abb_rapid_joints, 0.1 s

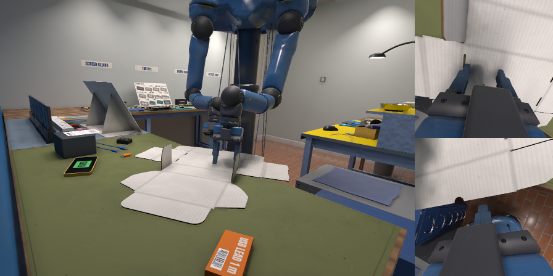R joints -43 -23 114 -18 -67 48, 346 -54 -9, 50 7 -86, 0 -100 -9, 0. L joints -20 17 82 -3 -89 20, 551 55 17, 18 0 -98, 0 -100 0, 62. Torso joints 695. Base. Camera 1262 208 272, -93 -29 -23, -31 95 4
T_ROB_R: MoveAbsJ [-43.0,-22.7,114.4,-18.2,-66.9,47.9], vmax, fine, tool0;
T_ROB_R: g_MoveTo 0.0;
T_ROB_L: MoveAbsJ [-20.4,17.1,81.8,-3.5,-89.1,20.1], vmax, fine, tool0;
T_ROB_L: g_MoveTo 61.9;
Set_torso [695.1];
Set_base [0.0,0.0,0.0];

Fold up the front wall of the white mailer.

T_ROB_R: MoveAbsJ [-42.4,-22.5,114.3,-17.8,-67.0,47.2], vmax, fine, tool0;
T_ROB_R: g_MoveTo 0.4;
T_ROB_L: MoveAbsJ [-20.1,17.1,80.5,-3.0,-87.8,19.9], vmax, fine, tool0;
Set_base [0.0,-0.1,0.0];
